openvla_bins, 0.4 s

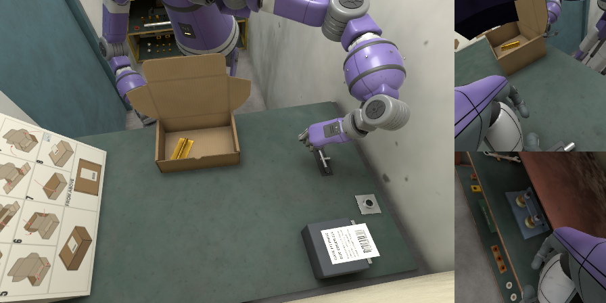R -321 -18 1178, -29 41 87, 61 77 -17, 16, tips 17 25 106, 17 69 108, 6 44 74, -10 40 66. L 266 -28 726, 17 31 94, 99 -7 -15, 15, tips 18 -26 106, 17 -68 108, 7 -43 74, -10 -40 66. Base. Camera 1557, -3 -53 -85

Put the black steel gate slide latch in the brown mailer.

128 128 128 128 128 128 42 128 128 128 128 128 128 128 128 128 128 128 128 163 136 136 133 127 122 39 128 128 128 128 128 128 128 128 128 128 128 128 128 128 128
